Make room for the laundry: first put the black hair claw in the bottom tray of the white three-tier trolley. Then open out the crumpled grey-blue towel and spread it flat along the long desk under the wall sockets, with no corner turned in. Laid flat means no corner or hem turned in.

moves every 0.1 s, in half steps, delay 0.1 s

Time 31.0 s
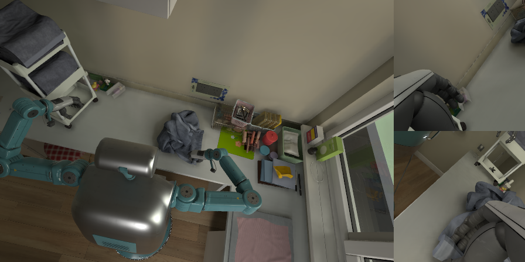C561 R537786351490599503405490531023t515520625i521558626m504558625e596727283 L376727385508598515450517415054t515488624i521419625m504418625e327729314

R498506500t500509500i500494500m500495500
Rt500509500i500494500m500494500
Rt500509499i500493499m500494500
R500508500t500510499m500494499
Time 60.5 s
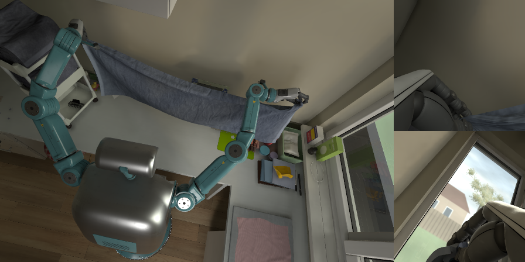C561 R645663386587549496547415478000t505543622i522548625m505562624e571687327 L394662446488588545524547415001t512468624i521453625m503452626e371679359

R507504533 L509502545500494502500
R501504522 L506504529500496500500
hold
L497498496
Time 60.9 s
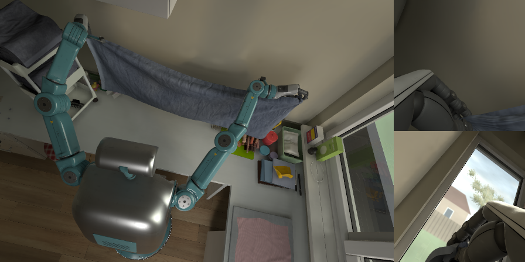C561 R646664392587549496547415478000t505543622i522548625m505562624e562691339 L396662454486588545527547416001t512468624i521453625m503452626e381678363

hold
hold
hold
hold
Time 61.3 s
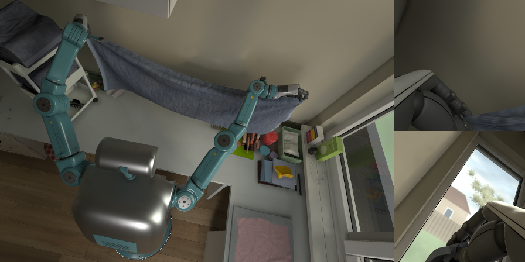C561 R646663392587549496547415478000t505543622i522548625m505562624e561691339 L396662453486588545527547416001t512468624i521453625m503452626e380678363

hold
hold
hold
hold
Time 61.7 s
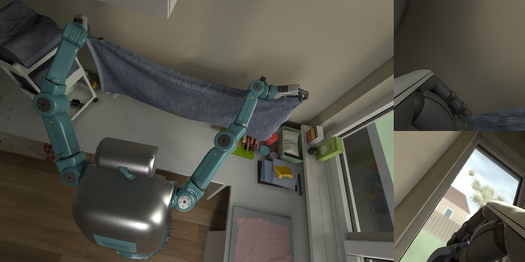C561 R646663392587549496547415478000t505543622i522548625m505562624e561691339 L396662453486588545527547416001t512468624i521453625m503452626e380678363

hold
hold
hold
hold
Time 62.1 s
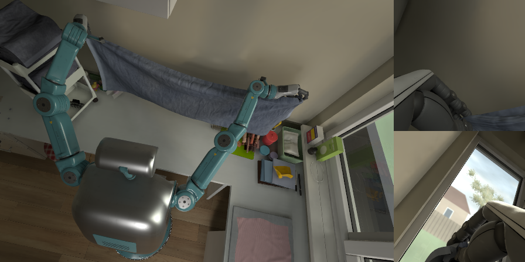C561 R646663392587549496547415478000t505543622i522548625m505562624e561691339 L396662453486588545527547416001t512468624i521453625m503452626e380678363

E496496
E476479
E447454
E421432
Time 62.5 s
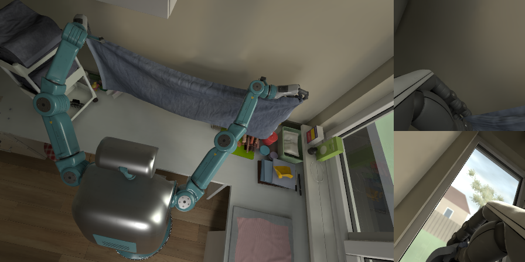C561 R646663392587549496547415478000t505543622i522548625m505562624e561691339 L395662453486588545527547416001t512468624i521453625m503452626e380678363

E412424
E425436
E454460
hold
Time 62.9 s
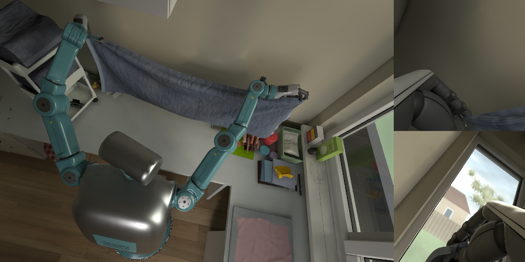C561 R646663392587549496547415478000t505543622i522548625m505562624e561691339 L396662453486588545527547416001t512468624i521453625m503452626e380678363

hold
hold
hold
hold
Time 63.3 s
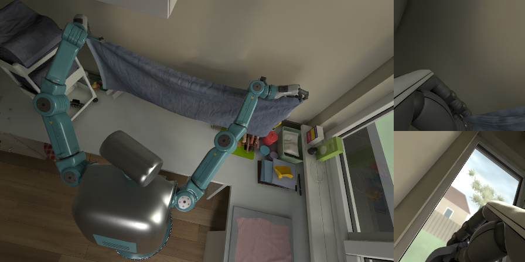C561 R646663392587549496547415478000t505543622i522548625m505562624e561691339 L396662453486588545527547416001t512468624i521453625m503452626e380678363

hold
hold
hold
hold
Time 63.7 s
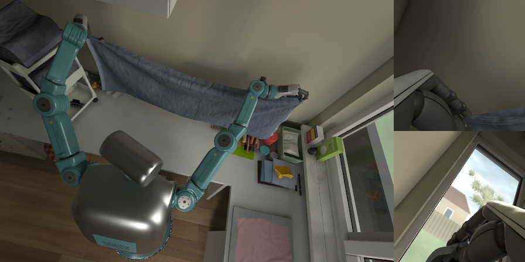C561 R646663392587549496547415478000t505543622i522548625m505562624e561691339 L396662453486588545527547416001t512468624i521453625m503452626e380678363

hold
hold
hold
hold
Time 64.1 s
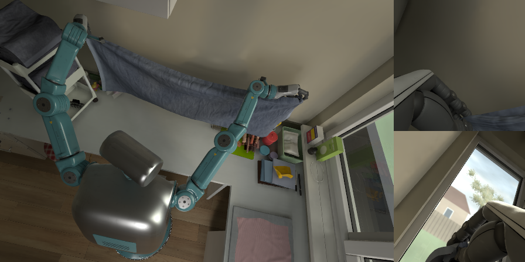C561 R646663392587549496547415478000t505543622i522548625m505562624e561691339 L396662453486588545527547416001t512468624i521453625m503452626e380678363

hold
hold
hold
hold
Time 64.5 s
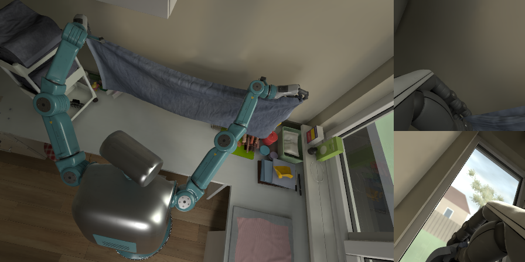C561 R646663392587549496547415478000t505543622i522548625m505562624e561691339 L396662453486588545527547416001t512468624i521453625m503452626e380678363

hold
hold
hold
hold
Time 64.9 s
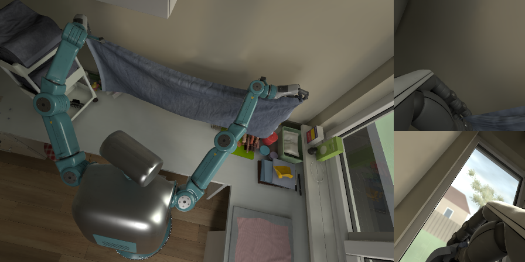C561 R646663392587549496547415478000t505543622i522548625m505562624e561691339 L396662453486588545527547416001t512468624i521453625m503452626e380678363

hold
hold
hold
hold
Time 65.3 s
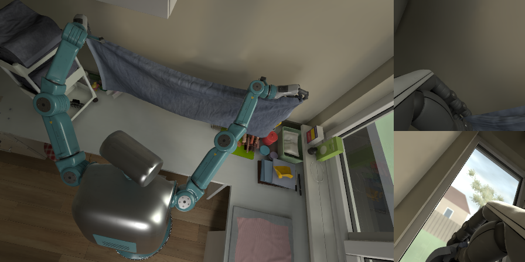C561 R646663392587549496547415478000t505543622i522548625m505562624e561691339 L396662453486588545527547416001t512468624i521453625m503452626e380678363

hold
hold
hold
hold
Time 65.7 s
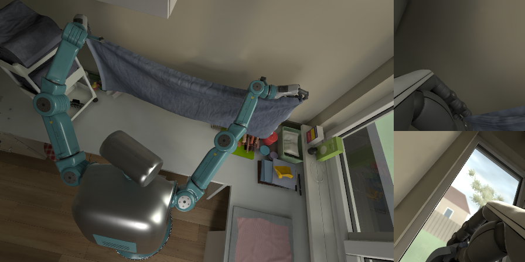C561 R646663392587549496547415478000t505543622i522548625m505562624e561691339 L396662453486588545527547416001t512468624i521453625m503452626e380678363

hold
hold
hold
hold
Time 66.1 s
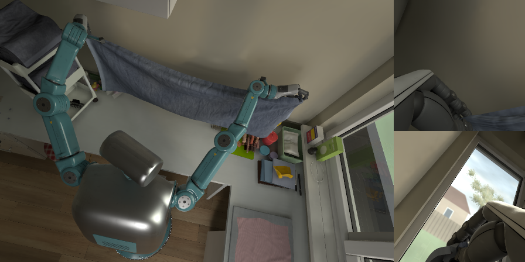C561 R646663392587549496547415478000t505543622i522548625m505562624e561691339 L396662453486588545527547416001t512468624i521453625m503452626e380678363

hold
hold
hold
hold
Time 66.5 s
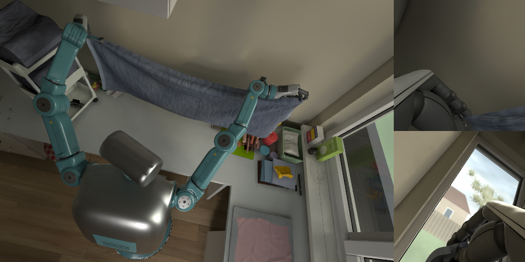C561 R646663392587549496547415478000t505543622i522548625m505562624e561691339 L396662453486588545527547416001t512468624i521453625m503452626e380678363

hold
hold
hold
hold
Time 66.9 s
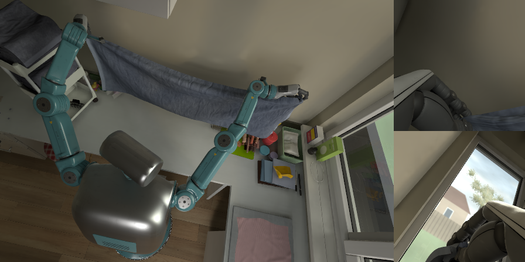C561 R646663392587549496547415478000t505543622i522548625m505562624e561691339 L396662453486588545527547416001t512468624i521453625m503452626e380678363

hold
hold
hold
hold
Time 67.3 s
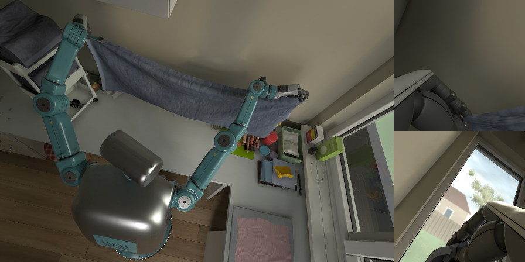C561 R646663392587549496547415478000t505543622i522548625m505562624e561691339 L396662453486588545527547416001t512468624i521453625m503452626e380678363

hold
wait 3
E500501
E503515
E509541
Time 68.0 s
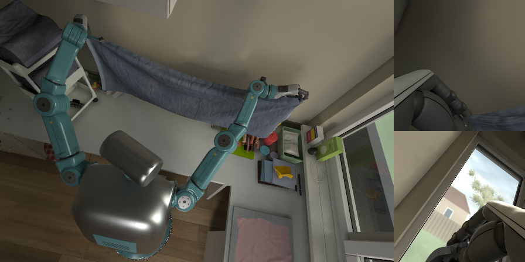C561 R646663392587549496547415478000t505543622i522548625m505562624e561691339 L396662453486588545527547416001t512468624i521453625m503452626e380678363

E516571
E519587
E518583
E513558
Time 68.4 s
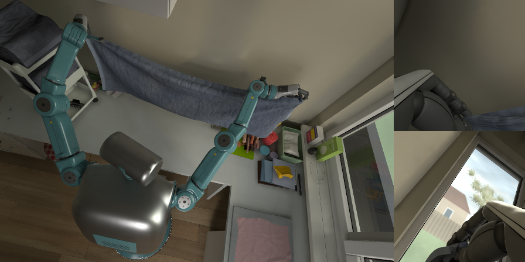C561 R646663392587549496547415478000t505543622i522548625m505562624e561691339 L396662453486588545527547416001t512468624i521453625m503452626e380678363

hold
hold
hold
hold
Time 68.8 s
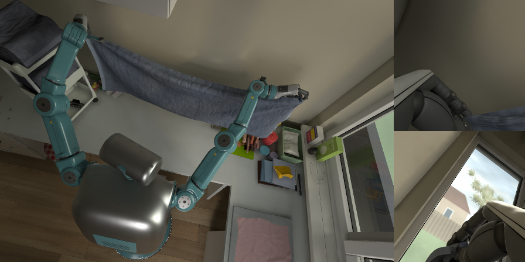C561 R646663392587549496547415478000t505543622i522548625m505562624e561691339 L396662453486588545527547416001t512468624i521453625m503452626e380678363

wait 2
R501522497500502500500 L500532500
R501544493501504502500 L499566498e444532501
R500554491501504502500 L497582495e436538499
R496556488501504502500 L495580491e444536496
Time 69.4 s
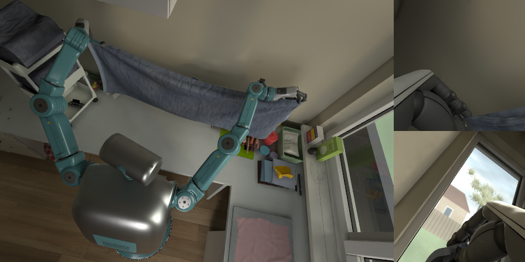C561 R646668391587550495547415477000t505543622i522548625m505563624e566691335 L396669453486588545527547416001t512468624i521453625m503452626e375682363

R495566482502504504500 L491578487495504498500
R496574475504504507500e542514457 L487578484490510499500
R493578465505500509500 L481576474489514497500
R488580457507496510500 L476574463489514497500
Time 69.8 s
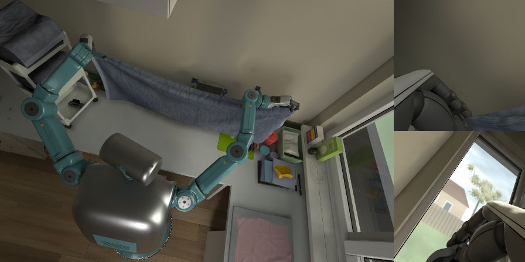C561 R645682388585552494549417474000t505543622i522548625m505562624e576694327 L394686451488589543524545414001t512468624i521453625m503452626e362690361

R485580447510490510500 L474570453490516499500t506468487
R481580440511484512500 L472570445491518500500
R480578434512482514500e549544401 L468570437493520499500
R479576432512482514500e538546402 L466570437492520498500
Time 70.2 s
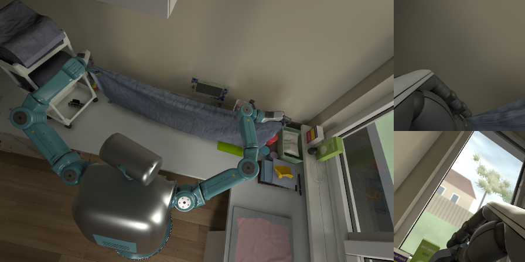C561 R642700378582558504556422473000t505543622i522548625m505562624e588701310 L389702441493592538514539409001t513469625i521453625m503452626e348700354

R479576432510484515500 L467568434490520499500
R480574429508488519500 L470564432491522500500
R478568426504492520500 L471560429491524500500
R477564424502494520500 L472560427489524501500
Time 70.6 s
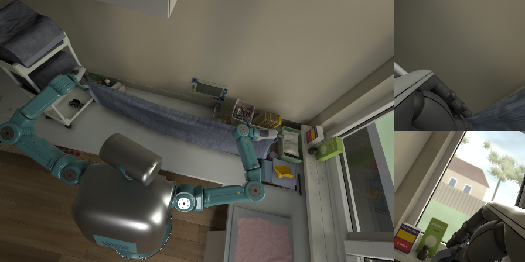C561 R637716363573566518568431475000t505543622i522548625m505562624e595713290 L383717426499594534500534406001t513469625i521453625m503452626e336712341

R478562421502494520500 L471558425488522502500
R478564421501494522500 L472556427488522502500
R479562423501496522500 L472556427489524501500
R479562423500496521500 L472558427489524501500e485548422
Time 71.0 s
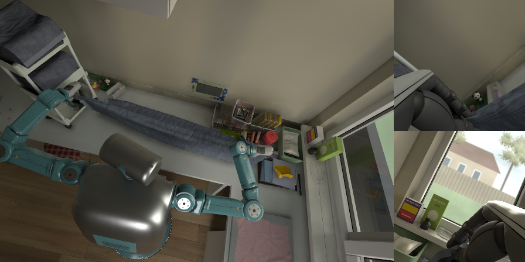C561 R632730347562575522578442477000t505542622i522548625m505562624e595727272 L377730410503596526484526405001t514469625i521453625m503453626e329721324

R478564421500494521500 L473558426488524502500e494550426
R479558427502494520500 L475554432488522502500e499546435
R487534455 L483530457494514501500
R496512484500500504500 L494510485
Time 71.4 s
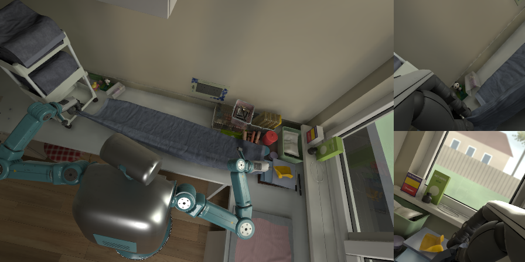C561 R627744331549583525587455480000t505542622i522548625m505562624e588742256 L372743394506598518468519407001t514469625i521453625m503453626e327732308

R501504502
R501500502498500501500
L497498499
R500500500
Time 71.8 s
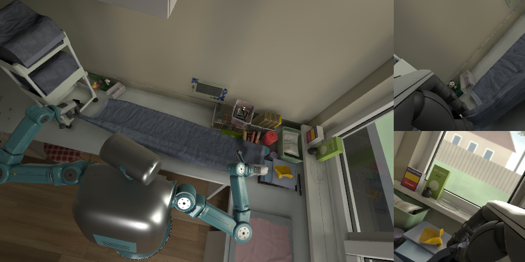C561 R626746329548584525588456480000t505542622i522548625m505562624e587743254 L371744392506598517466518408001t514469625i521453625m503453626e327733306

hold
hold
hold
hold
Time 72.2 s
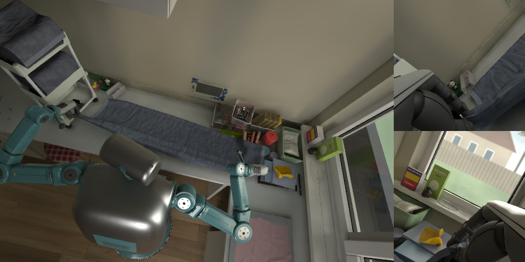C561 R626746329548585524588456480000t505542622i522548625m505562624e587743254 L371744392506598517466518408001t514469625i521453625m503453626e327733306

hold
hold
hold
hold
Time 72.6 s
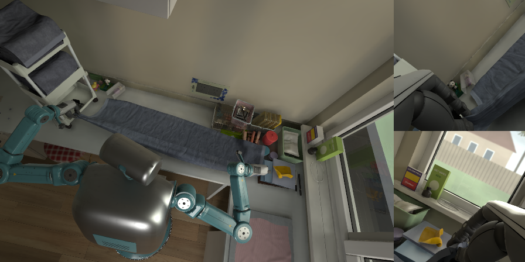C561 R626746329548585524588456480000t505542622i522548625m505562624e587743254 L371744392506598517466518408001t514469625i521453625m503453626e327733306

hold
hold
hold
hold
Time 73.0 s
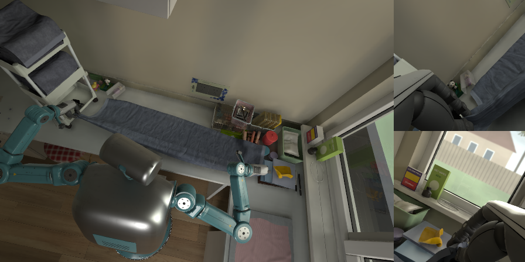C561 R626746329548585524588456480000t505542622i522548625m505562624e587743254 L371744392506598517466518408001t514469625i521453625m503453626e327733306

hold
hold
hold
hold
